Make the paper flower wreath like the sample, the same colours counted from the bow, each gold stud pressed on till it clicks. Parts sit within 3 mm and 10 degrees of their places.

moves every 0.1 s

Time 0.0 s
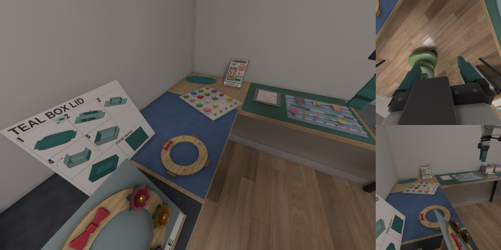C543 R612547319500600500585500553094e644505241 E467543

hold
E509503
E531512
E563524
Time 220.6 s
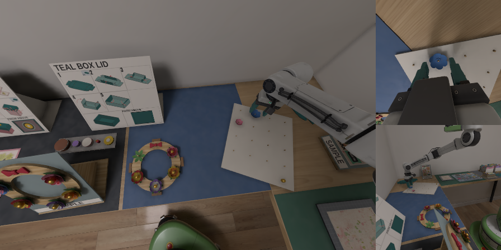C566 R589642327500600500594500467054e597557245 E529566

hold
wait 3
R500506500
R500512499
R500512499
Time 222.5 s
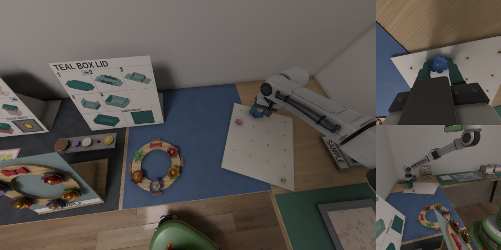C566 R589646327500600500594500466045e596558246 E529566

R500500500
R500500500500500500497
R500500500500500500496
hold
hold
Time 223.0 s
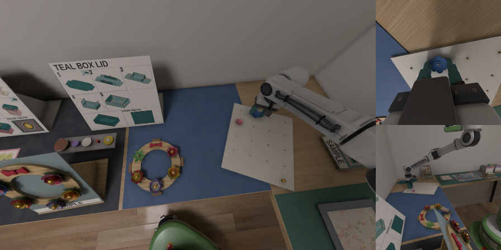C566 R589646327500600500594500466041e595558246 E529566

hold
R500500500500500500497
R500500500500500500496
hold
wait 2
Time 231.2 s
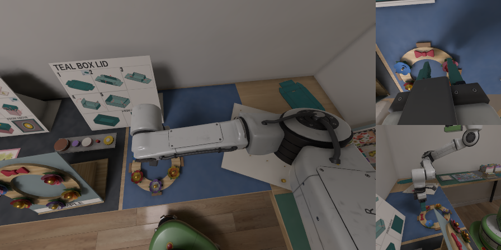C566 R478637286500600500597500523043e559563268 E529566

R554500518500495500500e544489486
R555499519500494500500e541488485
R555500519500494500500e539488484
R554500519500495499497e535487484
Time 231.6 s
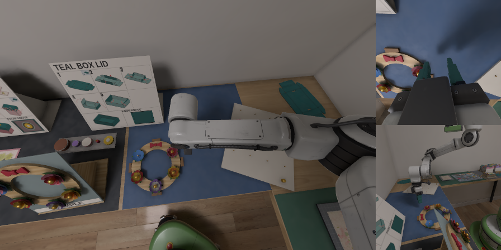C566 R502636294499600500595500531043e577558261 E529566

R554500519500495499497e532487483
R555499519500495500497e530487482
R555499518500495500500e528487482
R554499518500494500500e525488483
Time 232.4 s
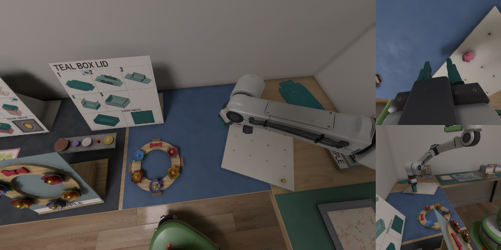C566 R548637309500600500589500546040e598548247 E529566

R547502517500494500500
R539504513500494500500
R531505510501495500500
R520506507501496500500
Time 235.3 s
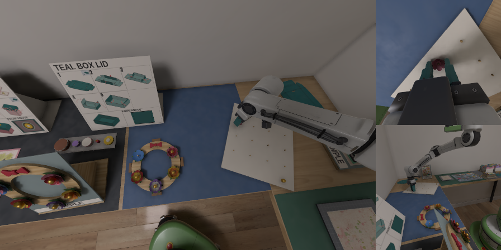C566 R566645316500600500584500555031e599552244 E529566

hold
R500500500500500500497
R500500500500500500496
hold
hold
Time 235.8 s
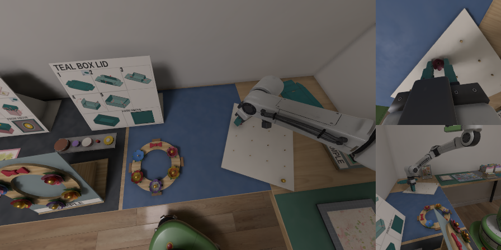C566 R566645316500600500584500555028e599552244 E529566

hold
R500500499500500500497
R500500499500500500496
R500500500500500500509
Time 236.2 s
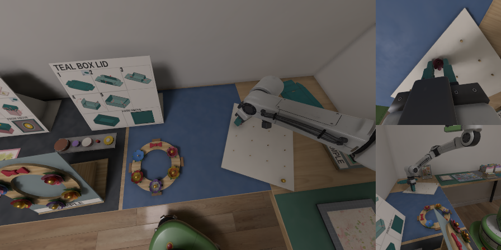C566 R566645315500600500584500555025e599552244 E529566

R500500500500500500497
R500500500500500500496
R500500500500500500509
hold
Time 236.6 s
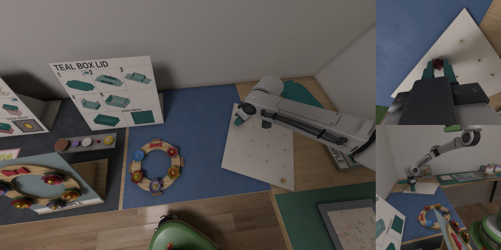C566 R566645316500600500584500555026e599552244 E529566

R500500500500500500509
R500500500500500500497
hold
hold
hold
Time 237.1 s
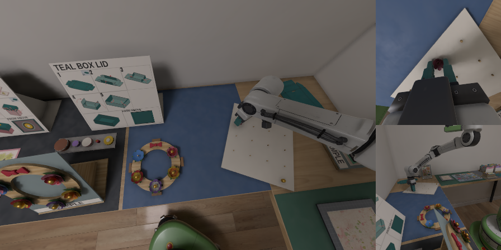C566 R566645316500600500584501555025e599552244 E529566

hold
hold
hold
R500496500
R499492499
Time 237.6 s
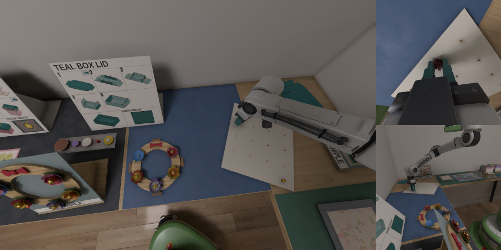C566 R566644316500600500584500555023e599551244 E529566

R497485499
R492481497
R479481492e502487502
R466484488
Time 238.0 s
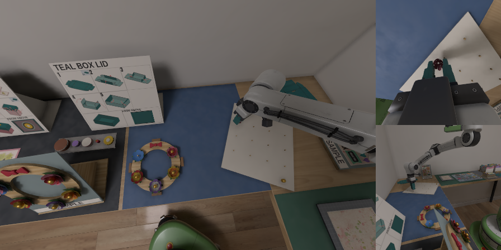C566 R560637313500600500584500555023e601547244 E529566

R455489484
R450493482
R447497481500499500500e486503514
R446499481e483504516
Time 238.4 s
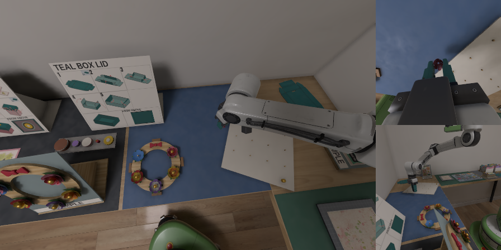C566 R538635306500600500583500555023e597547248 E529566

R446500481e481506517
R447500481
R447500481
R447499481
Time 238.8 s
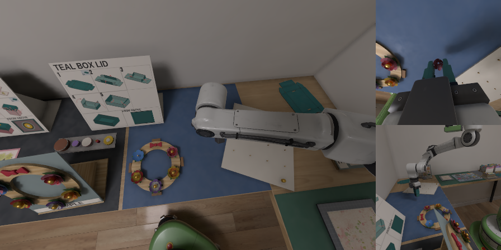C566 R515634298500600500583500555023e588551256 E529566

R447500481500499500500
R447500481e466508520
R447500480e464507519
R447499481e462510517
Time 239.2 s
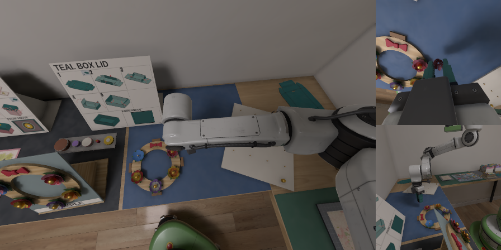C566 R493635291500600500583500556023e574555264 E529566

R447499481e459510516
R447500481e457509515
R447500482500499501500e455507513
R448501481
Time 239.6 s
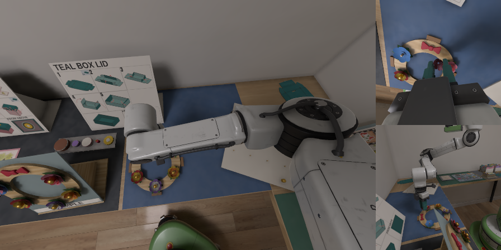C566 R470635283500600500583500556023e556559271 E529566

R450501482
R453502483500500500500
R461504486
R471505489
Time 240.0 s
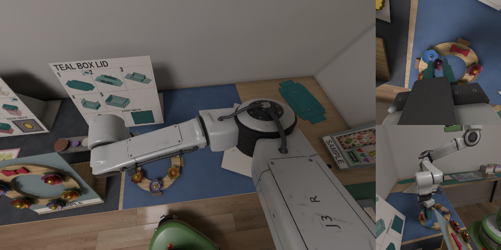C566 R452636277500600500583500556023e538562273 E529566

R482507494e482502500
R490508497500499500500
R497507499
R499504499
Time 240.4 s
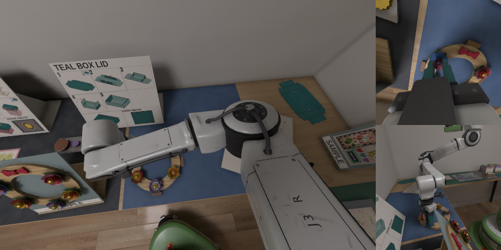C566 R448639275500600500582500557023e532564273 E529566

R500502500
hold
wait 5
R500500500
R500501500
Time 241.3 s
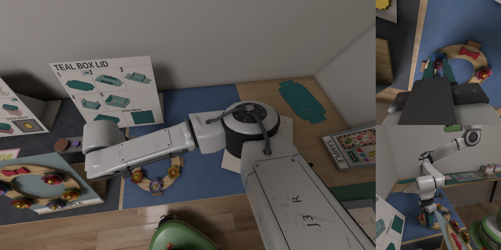C566 R448639276500600500582500557023e532564273 E529566

R500503500
R500503500
R500503500
R500503500
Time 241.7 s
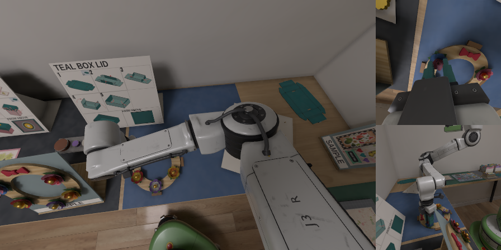C566 R448641276500600500582500557025e532565272 E529566

R500505500
R500505499
hold
R500501500500500500497
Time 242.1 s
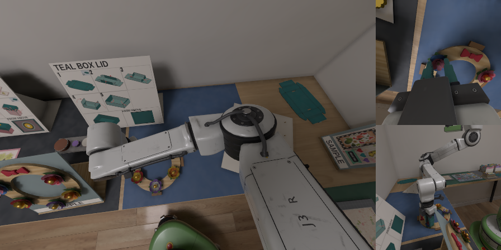C566 R448643275500600500582500557029e531566272 E529566

hold
hold
R500499500500500500509
hold
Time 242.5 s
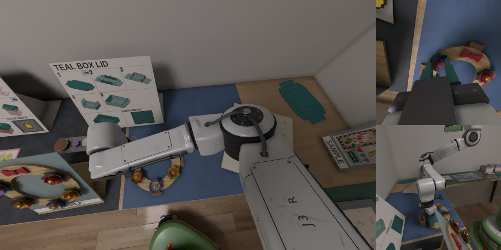C566 R448643276500600500582500557032e531566272 E529566

R501500500500500500509
hold
R500500499
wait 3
R500499500500500500510
R500499500500500500508
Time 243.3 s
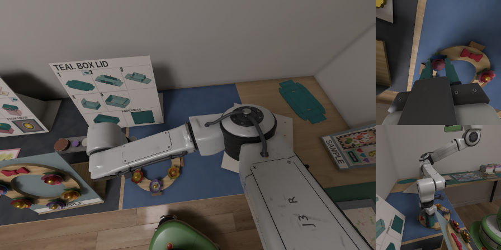C566 R448643275500600500582500557033e532566272 E529566

hold
R500500500
hold
hold
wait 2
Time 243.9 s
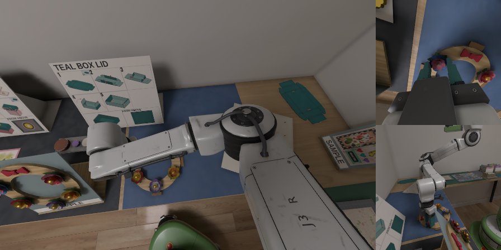C566 R448643276500600500582500557041e532566272 E529566

R503493500500500500497
R508488499500501500496
R518487498500502500500
R529490496500503500497e530495500
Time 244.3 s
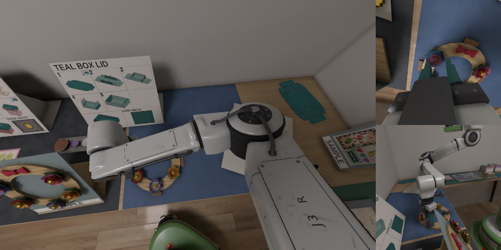C566 R451639275500600500583500556037e536565272 E529566

R541493496500503500500e541494498
R548495495500503500497e548495494
R552497494500503500500e552497489
R554499494500504500497e553497485
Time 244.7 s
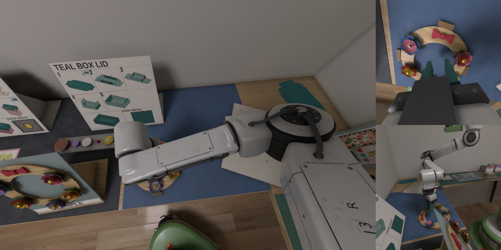C566 R471637273500600500585500552031e555563269 E529566

R555500494500504500500e552495482
R555500494500503499497e551494479
R554500493500503499500e550492476
R554500494500503500497e549489473
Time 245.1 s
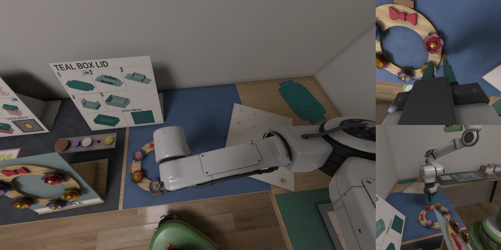C566 R494637270500600500588500548025e578560260 E529566

R554499494500503500500e548487470
R555500494499503500500e545486467
R554500494499503500500e543485464
R555500493500503499500e540483462
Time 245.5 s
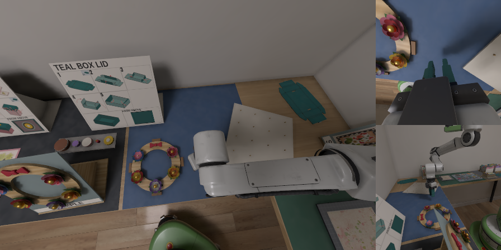C566 R517637267499600500590501544022e597554246 E529566

R554500492500503499500e537483460
R554500492500503500500e533482458
R554499491500503500500e530479457
R555499491500503500500e526477457
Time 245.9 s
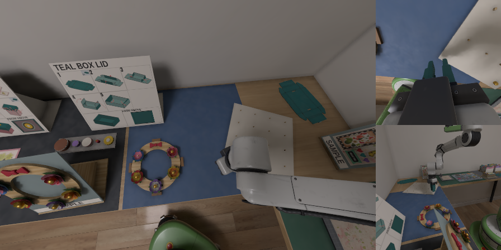C566 R540637263500600500592500540022e612546227 E529566

R554500490500503500500e522478457
R554500489500504499500
R554500488500504499500
R554500487500503500500
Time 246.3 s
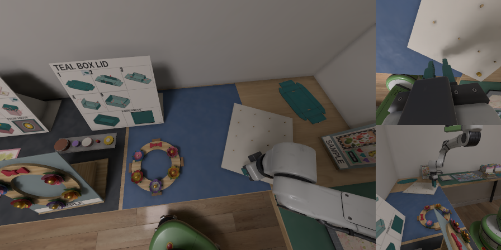C566 R563637258500600500594500535022e620537208 E529566

R553500487500503500500e509478462
R552500487500503500500e506487462
R550501487500503500500e504497460
R547503488500503500500
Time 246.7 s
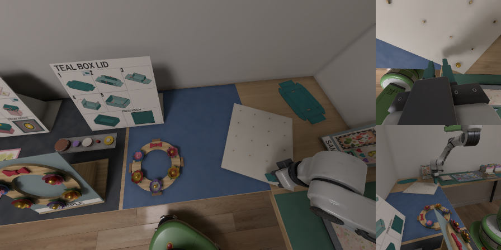C566 R585638252500600500595500531022e623532191 E529566

R539505490500503499500
R530505493500503499500e500503481
R519506495500503500500e499513485
R510508497e499515488
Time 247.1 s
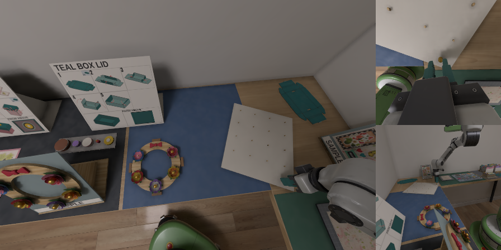C566 R599640249500600500596500527022e623533182 E529566

R504506499e499512495
R501504500e500505498
hold
R499501500
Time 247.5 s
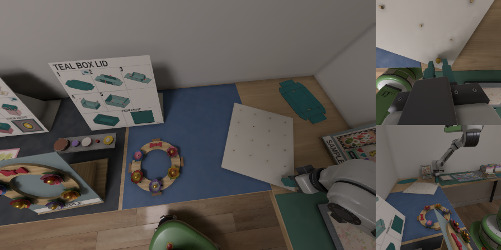C566 R600641248500600500597500526022e623535180 E529566

hold
hold
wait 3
R500505500
R500511500
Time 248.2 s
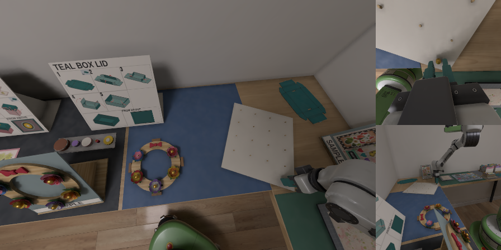C566 R600643248500600500597500526022e623536180 E529566

R500510500
R500506500
hold
hold
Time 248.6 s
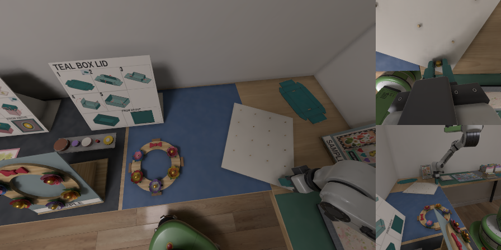C566 R600645248500600500597500526022e622538181 E529566

hold
R500499500500501500478
hold
R500500500500500500500
hold
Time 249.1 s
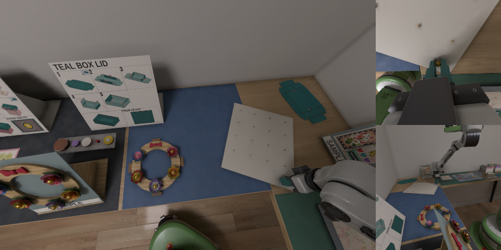C566 R600645248500600500597500526014e622538181 E529566

hold
hold
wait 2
R500492500
R498484500
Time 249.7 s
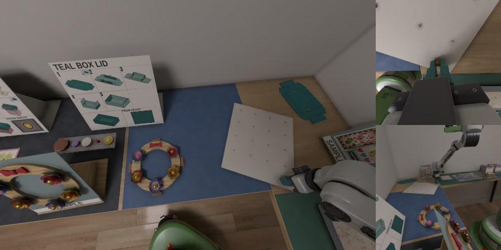C566 R600644248500600500597500526013e623538180 E529566

R489479502
R478479505
R465483509e500498517
R455488512e500505524
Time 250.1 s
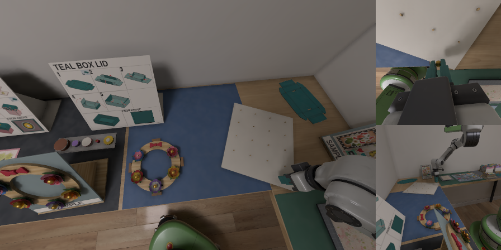C566 R591636251500600500597500526013e623535183 E529566

R449494513e498513532
R446498513
R445498514
R444499514
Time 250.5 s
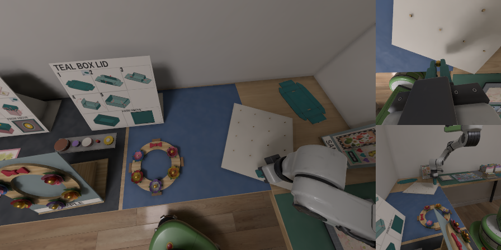C566 R569634257500600500597500526013e621542198 E529566

R445500513
R445500511e483523546
R444500511e479522548
R444499510e475521548
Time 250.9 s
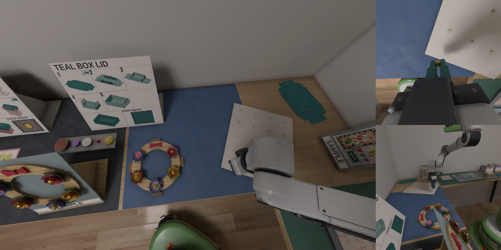C566 R545634262500600500597500526013e615552218 E529566

R445500509
R445500508
R444500507
R444499507
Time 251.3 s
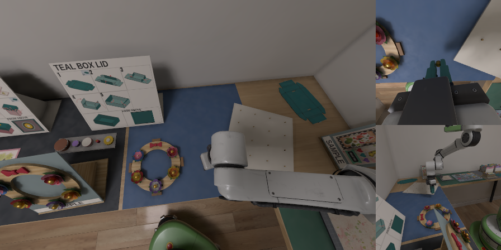C566 R521634266500600500597500526013e601562237 E529566

R444499507e456516540
R444500507e454513538
R444500506e452512534
R444500506
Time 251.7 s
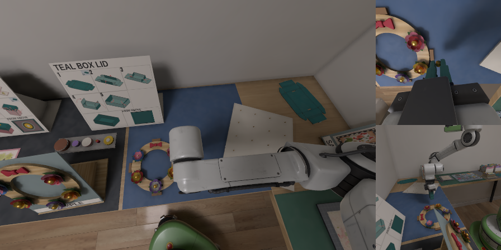C566 R498634269500600500597500526013e581568253 E529566

R444499506
R444500506
R444500506e447504521
R445500506e446500518
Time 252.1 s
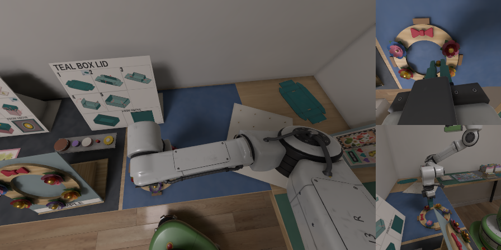C566 R474634272500600500597500526013e559572264 E529566

R447501506e449500514
R451503505e452501509
R460504505e460501505
R469505504e470500502
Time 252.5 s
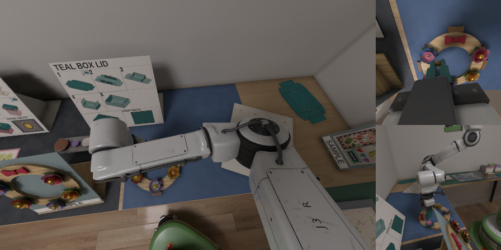C566 R453636275500600500597500526013e539572268 E529566

R481507502
R490508501
R497507500
R499505500
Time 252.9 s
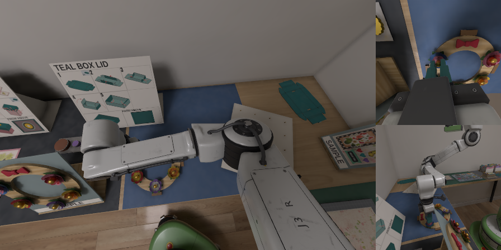C566 R448639276500600500597500526013e533573268 E529566

hold
hold
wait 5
R500502500
R501505500
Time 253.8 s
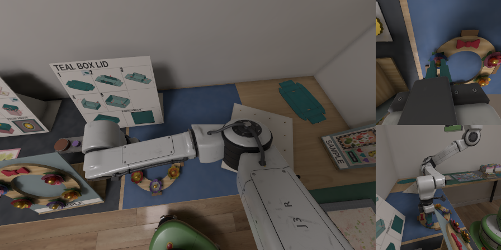C566 R448640276500600500597500526013e533574268 E529566

R501506500
R500505500
R500505500
R500505500
